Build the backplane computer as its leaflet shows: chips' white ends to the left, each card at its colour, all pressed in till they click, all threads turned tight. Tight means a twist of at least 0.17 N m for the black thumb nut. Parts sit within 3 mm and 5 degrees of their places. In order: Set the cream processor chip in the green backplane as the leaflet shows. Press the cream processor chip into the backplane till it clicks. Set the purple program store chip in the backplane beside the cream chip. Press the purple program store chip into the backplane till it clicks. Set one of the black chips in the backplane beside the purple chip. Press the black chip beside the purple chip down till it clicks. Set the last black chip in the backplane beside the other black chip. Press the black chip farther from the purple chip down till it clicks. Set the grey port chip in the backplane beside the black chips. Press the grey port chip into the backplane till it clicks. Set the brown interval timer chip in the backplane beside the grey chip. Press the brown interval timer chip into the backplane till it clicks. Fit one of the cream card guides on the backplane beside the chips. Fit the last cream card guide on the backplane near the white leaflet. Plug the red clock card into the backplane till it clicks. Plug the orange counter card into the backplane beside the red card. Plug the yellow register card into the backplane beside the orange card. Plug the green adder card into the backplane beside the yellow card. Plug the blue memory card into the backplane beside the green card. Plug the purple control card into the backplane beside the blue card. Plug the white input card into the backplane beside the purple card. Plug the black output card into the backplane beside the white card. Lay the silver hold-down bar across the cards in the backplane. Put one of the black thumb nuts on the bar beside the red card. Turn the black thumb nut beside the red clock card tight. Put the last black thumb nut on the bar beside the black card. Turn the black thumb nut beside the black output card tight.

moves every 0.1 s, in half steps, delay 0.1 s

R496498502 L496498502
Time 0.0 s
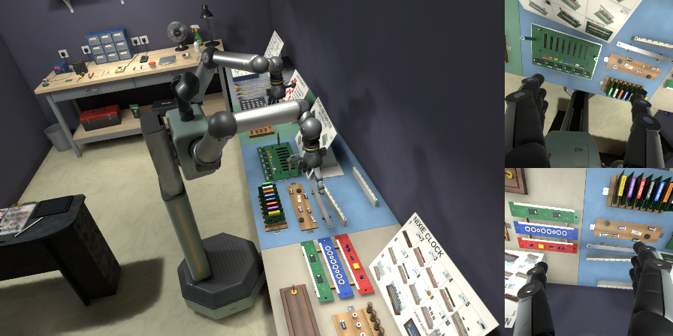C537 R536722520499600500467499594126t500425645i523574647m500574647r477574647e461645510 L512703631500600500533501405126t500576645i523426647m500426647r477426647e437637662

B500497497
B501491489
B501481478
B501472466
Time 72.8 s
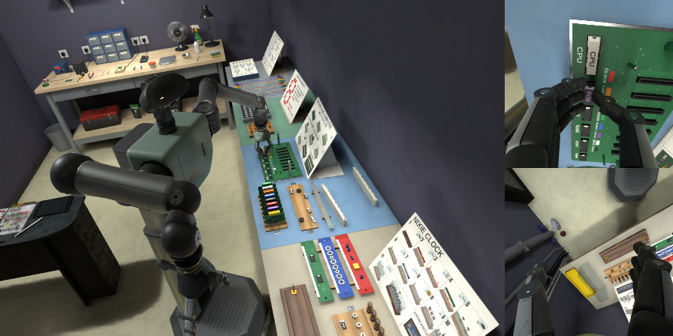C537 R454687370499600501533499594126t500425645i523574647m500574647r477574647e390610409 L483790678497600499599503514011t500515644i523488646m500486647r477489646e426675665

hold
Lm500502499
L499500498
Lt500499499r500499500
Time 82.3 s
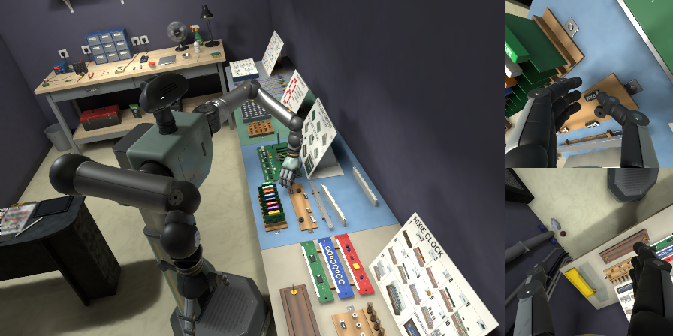C537 R454687370499600501533499594126t500425645i523574647m500574647r477574647e389610409 L513787595476592469557539573024t500522645i523481646m500480647r477481647e480678652

L497520499
L498512492
L498504483
L497502477
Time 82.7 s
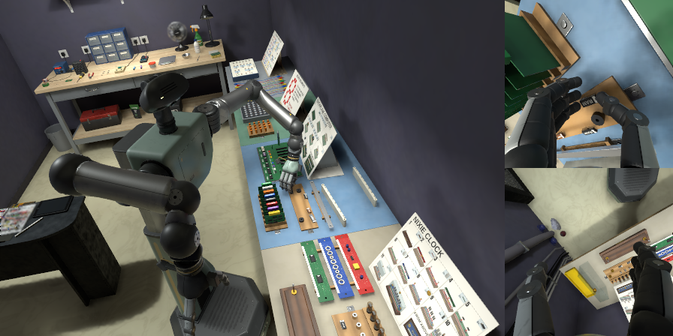C537 R454687370499600501533499594126t500425645i523574647m500574647r477574647e389610409 L513792594476592469557539573022t500520645i523481646m500480647r477481647e482680651

L498500474
L499500476t500502501
L498498479
L498490487t500503501
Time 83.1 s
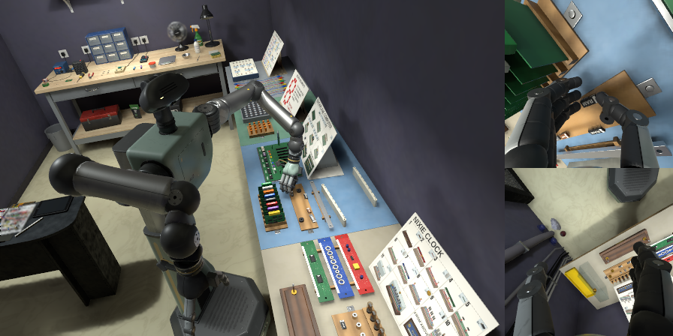C537 R454687370499600501533499594126t500425645i523574647m500574647r477574647e389610409 L513792589476592470557539573022t500520644i523481646m500480647r477481647e484680649

L497478499
L498472505t500501500
L498476505
L498486501t500499500
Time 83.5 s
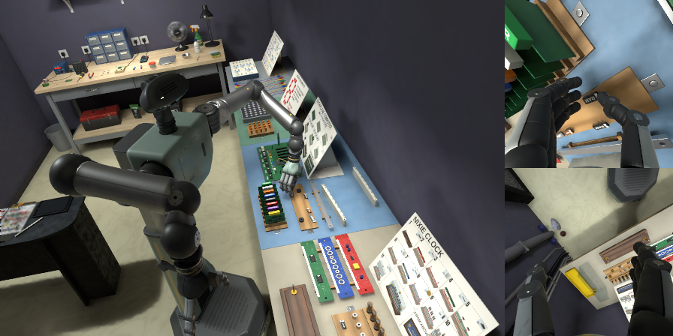C537 R454687370499600501533499594126t500425645i523574647m500574647r477574647e389610409 L513788588476592469557539573024t500522645i523481646m500480647r477481647e483679650

L498494501
hold
hold
hold
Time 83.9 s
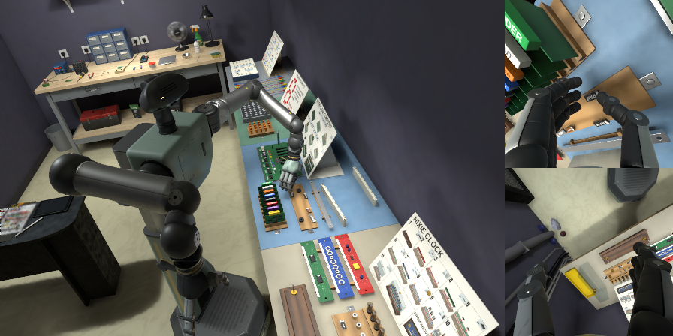C537 R454687370499600501533499594126t500425645i523574647m500574647r477574647e389610409 L513786588476592469557539573023t500521645i523481646m500480647r477481647e482679651

hold
hold
L499486498504510498500
L500476496508524494500
L502482490512540488500e534486479
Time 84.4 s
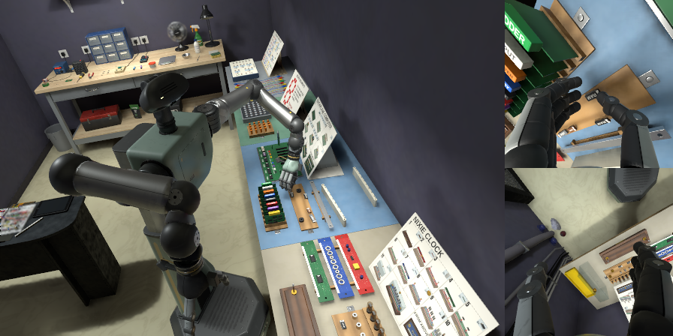C537 R454687370499600501533499594126t500425645i523574647m500574647r477574647e389610409 L514785588476593472561537570023t500521645i523481646m500480647r477481647e483679650

L503494487515554481500
L505498487517562476500
L502500486514564475500
L503500487512564474500
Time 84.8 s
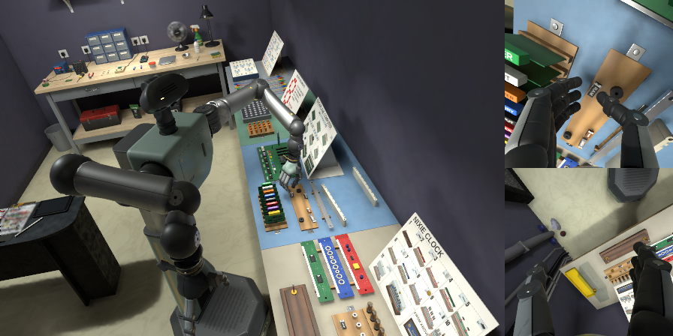C537 R454687370499600501533499594126t500425645i523574647m500574647r477574647e389610409 L515784586482598491588520542023t500521645i523481646m500480647r477481647e489676645

L502502490507560474500
L499512494504542480500
L498522496501524488500
L499516498
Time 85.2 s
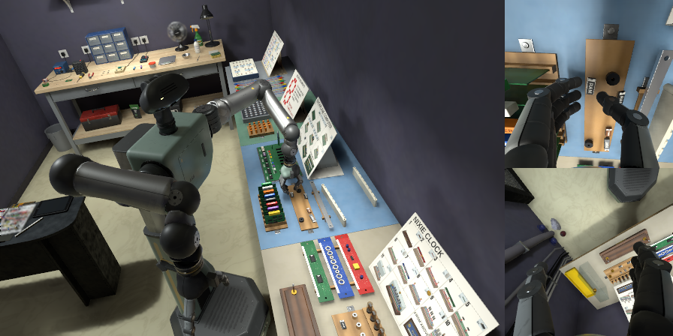C537 R454687370499600501533499594126t500425645i523574647m500574647r477574647e389610409 L516786584497600500600503507023t500521645i523481646m500480647r477481647e492676643

hold
L500500500500500500500
L498498501
hold
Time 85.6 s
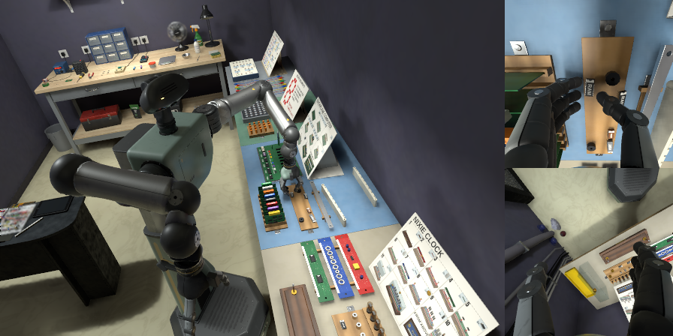C537 R454687370499600501533499594126t500425645i523574647m500574647r477574647e389610409 L516787584498600500600502504023t500521645i523481646m500480647r477481647e493677642

hold
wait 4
L499500503
hold
hold
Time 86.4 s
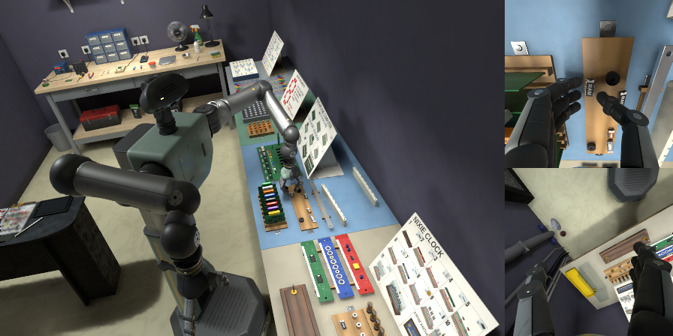C537 R454687370499600501533499594126t500425645i523574647m500574647r477574647e389610409 L516787584498600500600502504023t500521645i523481646m500480647r477481647e493677642

hold
L498512501
L498526501
L498530501
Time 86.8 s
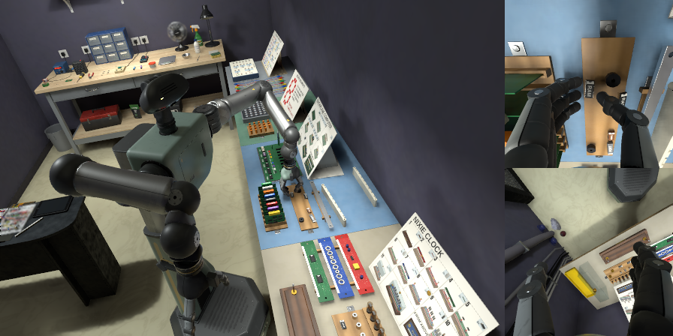C537 R454687370499600501533499594126t500425645i523574647m500574647r477574647e389610409 L516789584498600500600502504023t500521645i523481646m500480647r477481647e493678642

L498524501499500498500t500498500i500501501m500503500r500503500
L498514501t500494500i500504501m500506500r500506500
L498506501i500505500
Lt500497499i500502499m500502499r500502499
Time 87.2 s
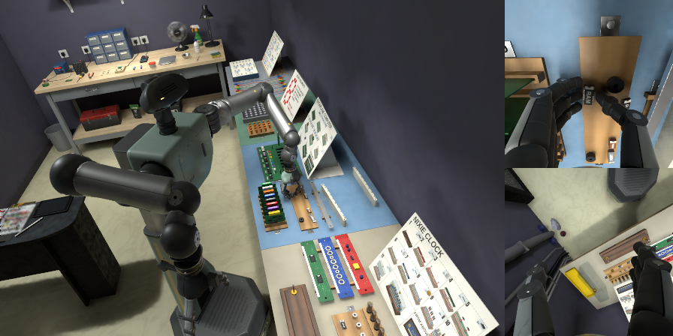C537 R454687370499600501533499594126t500425645i523574647m500574647r477574647e389610409 L516793584499600500600501504018t500519645i523482647m500484647r477484647e494679641

L496506502t500493498i500504499m500503499r500503499
L496506502
Li500504499
Lm500503499r500502499
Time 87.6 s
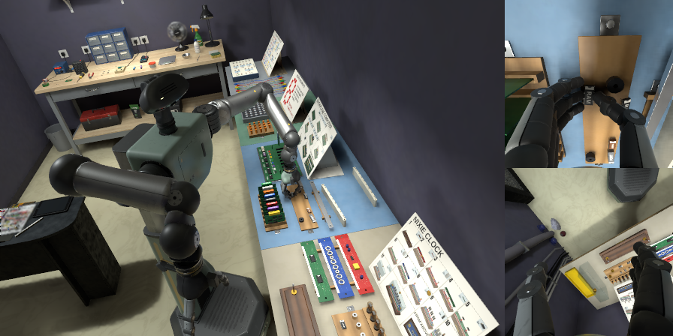C537 R454687370499600501533499594126t500425645i523574647m500574647r477574647e389610409 L516793584499600500600501504012t500515644i523484647m500486646r477487646e494680641

Lt500495498i500505498m500504499r500502499
L496502502t500494498
L495482503
L494458505t500492498i500506498m500504499r500503500e490480512
L487428515t500492497m500506498r500503499
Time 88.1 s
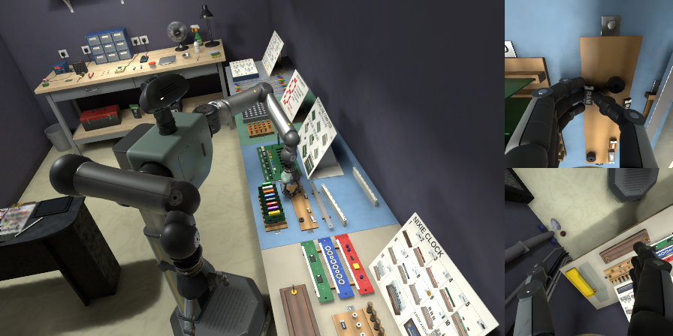C537 R454687370499600501533499594126t500425645i523574647m500574647r477574647e389610409 L516792584498600500600502504011t500514644i523487646m500486646r477488645e493679642

L476414532500498500500t500492497i500504499m500507498r500504499
L458430554t500491496m500508497r500505498
L443458570501498502500
L445484570501498502500t500493498i500502500r500504499
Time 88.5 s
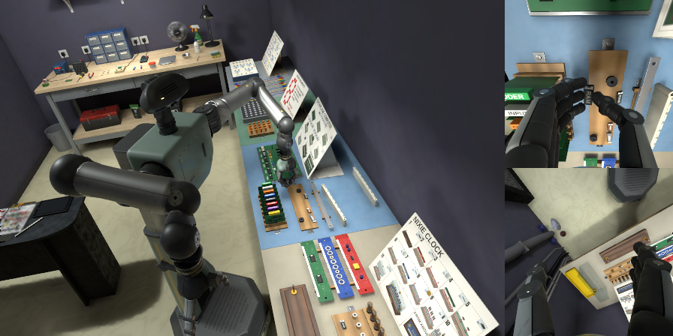C537 R454687370499600501533499594126t500425645i523574647m500574647r477574647e389610409 L511777591499600499600501505010t500513644i523488646m500486647r477489646e482675651

L452500562500498500500t500494498m500506498r500502499
L453510568500498500500t500495499i500501500
L447516582501496502500t500496499m500504499r500501500
L444518599t500498499i500499500m500503499r500501500e387496529
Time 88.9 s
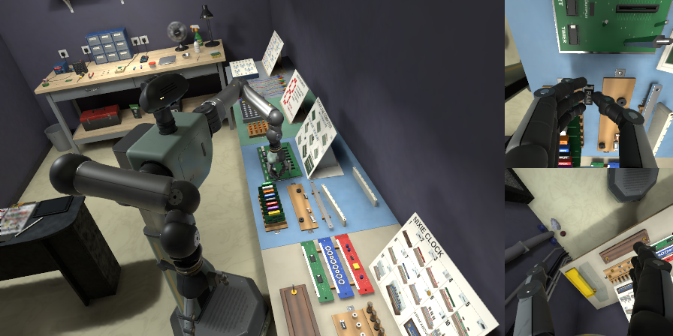C537 R454687370499600501533499594126t500425645i523574647m500574647r477574647e389610409 L500776605498600499600502507010t500514644i523488646m500486646r477489646e462678661

L445518614502496499500t500498499r500500501e377484523
L454518623502496499500t500499499m500502499e387486511
L465518624e408490503
L478520627500496500500t500499500r500500499e428494498
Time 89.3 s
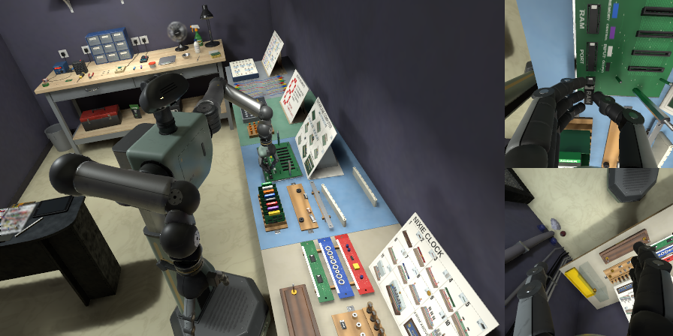C537 R454687370500600501533499594126t500425645i523574647m500574647r477574647e389610409 L489780628498600499599502510011t500515645i523487646m500486647r477488646e436676666

L486518625e452496497
L491516618500498500500e474496497
L493518608502498499500t500498499m500503499e488498499
L493524571502498499500e503502501
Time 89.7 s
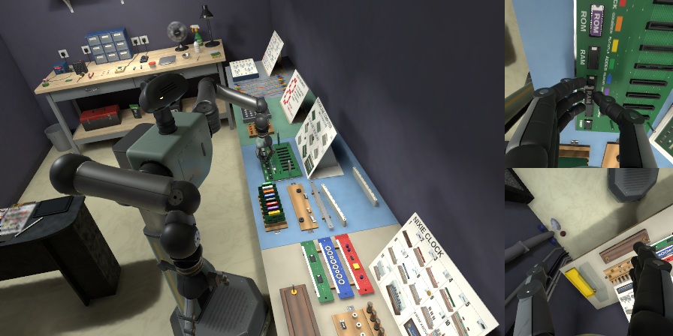C537 R454687370499600501533499594126t500425645i523574647m500574647r477574647e390610409 L486784655498600499599503512012t500515645i523487646m500486646r477488646e425675665

L496530533e512508501
L499520512t500497499i500501500r500501500e512504501
L498506501t500495498m500504499r500502500e505502502
Li500502499
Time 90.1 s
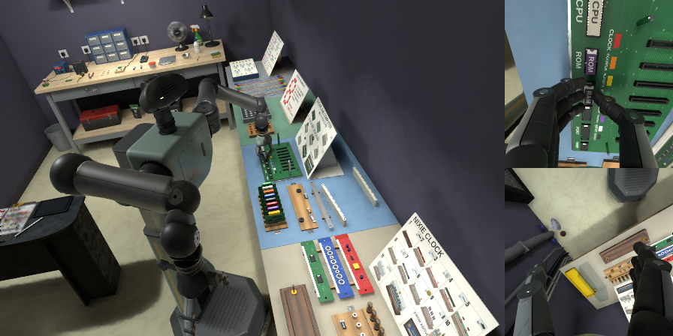C537 R454687370499600501533499594126t500425645i523574647m500574647r477574647e390610409 L485790666498600499599502513011t500515645i523487646m500486646r477488646e426676665

hold
Lt500496499
Lt500497499i500500501
hold
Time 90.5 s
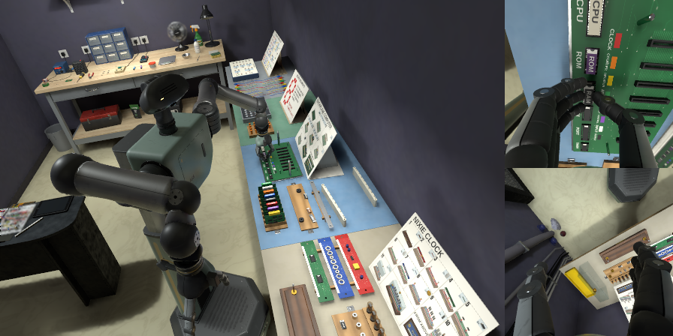C537 R454687370499600501533499594126t500425645i523574647m500574647r477574647e390610409 L485790665498600499599502513010t500514644i523488646m500486647r477489646e426676665

Lt500498499m500502499r500500499
Lr500499500
Lt500499500
Li500499500m500502500
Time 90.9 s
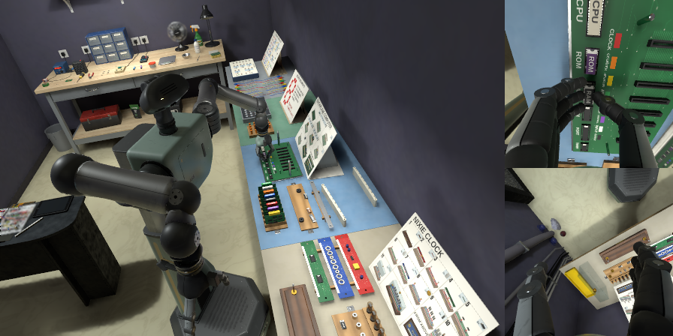C537 R454687370499600501533499594126t500425645i523574647m500574647r477574647e390610409 L485790665498600499599502513011t500515644i523487647m500486647r477488646e426676665

L499502498503500501500r500501500
L500506496506502504500t500499500r500500501
L500508496
L499506498
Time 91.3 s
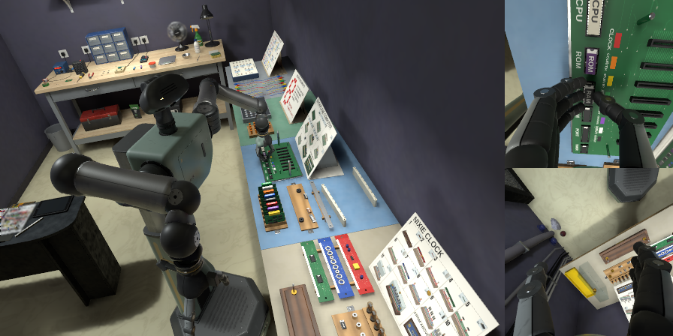C537 R454687370499600501533499594126t500425645i523574647m500574647r477574647e390610409 L485790665497600502599503512011t500515645i523487647m500486647r477488646e427676666

L497506499
L497506499502500499500
Lt500500499
hold
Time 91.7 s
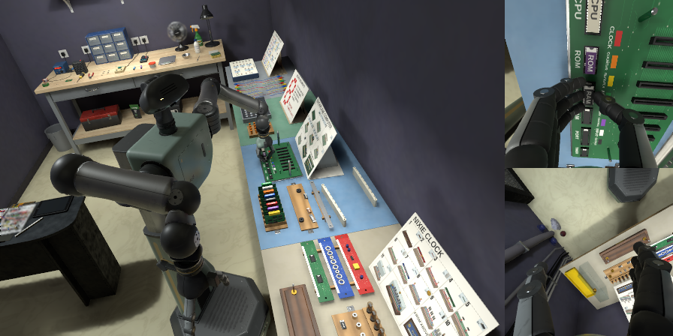C537 R454687370499600501533499594126t500425645i523574647m500574647r477574647e390610409 L485792665496600503599503512012t500515645i523486647m500486647r477488647e428676666

hold
Lm500502499
Lt500497500i500501499m500504499r500501499
Lt500494499i500503499m500505498r500502499
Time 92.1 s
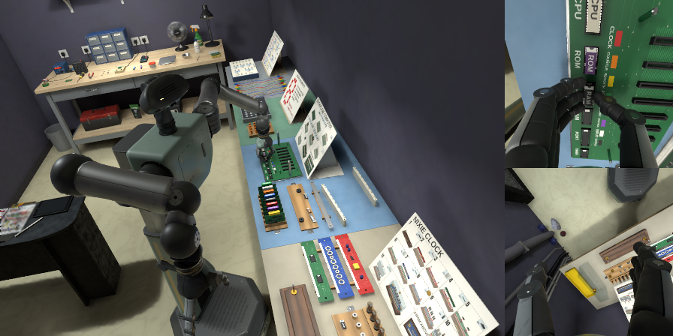C537 R454687370499600501533499594126t500425645i523574647m500574647r477574647e390610409 L485792665496600503599503512012t500516644i523486647m500486647r477488647e428676666

Lt500492498i500504498m500506498r500503498
Lt500493498i500503499r500503499
Lt500499500i500499500m500503499r500499500
hold
Lt500499500m500502499
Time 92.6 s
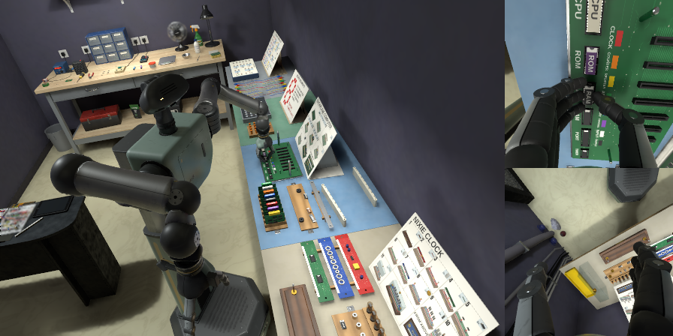C537 R454687370499600501533499594126t500425645i523574647m500574647r477574647e390610409 L485792665496600503599503512011t500514645i523487646m500486647r477488646e429676666

Lt500499500i500501500m500501500
Lt500500499i500501500m500501500
Li500500499m500499500
Lt500501500i500499500r500499500
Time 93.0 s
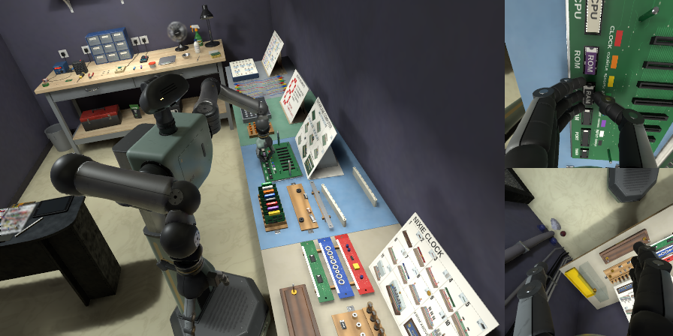C537 R454687370499600501533499594126t500425645i523574647m500574647r477574647e390610409 L485792665496600503599503512013t500515645i523486647m500485647r477488646e429676666

Lt500501500m500499500r500498500
Lt500504500i500497500m500497500r500496500
Lt500505500i500496500m500495500r500494500
Lt500506500m500496500r500496500
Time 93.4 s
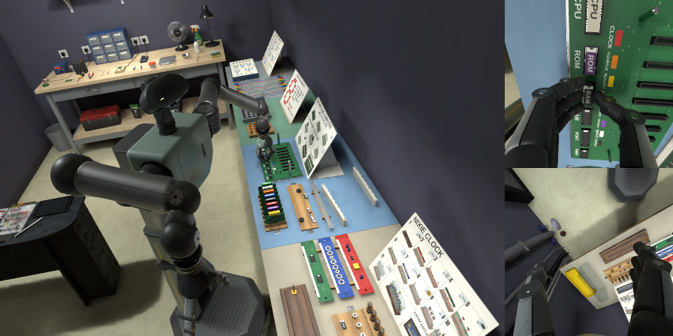C537 R454687370499600501533499594126t500425645i523574647m500574647r477574647e390610409 L485792665496600503599503512015t500516645i523485646m500483647r477486646e429676666

Li500498500m500498500r500498500
L497496499
L494484501t500502500m500501500
L487474500497500499500t500500501r500499500
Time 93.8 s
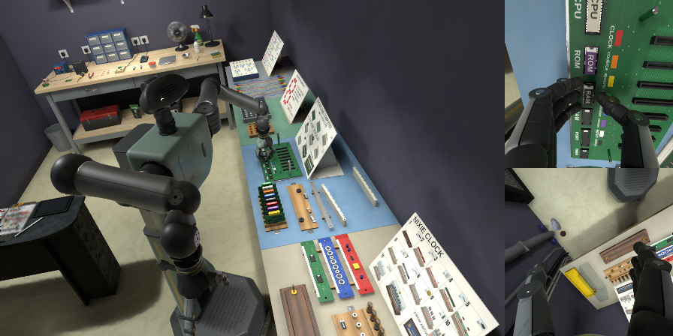C537 R454687370499600501533499594126t500425645i523574647m500574647r477574647e390610409 L485792665496600503599503512024t500521644i523482646m500480647r477482646e428676666

L474482497496498496500t500499500i500499500
L465494497496496493500
L473500500497498495500t500499500
Re502498499 Le483506497
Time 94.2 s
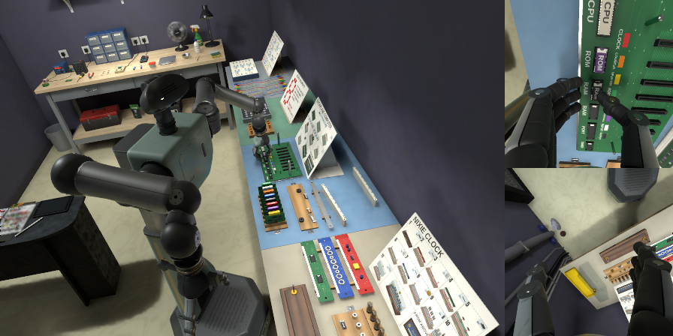C537 R454687370499600501533499594126t500425645i523574647m500574647r477574647e390610409 L481789664499600501599501513023t500521645i523482646m500481647r477482646e421674665

hold
hold
hold
L497498499
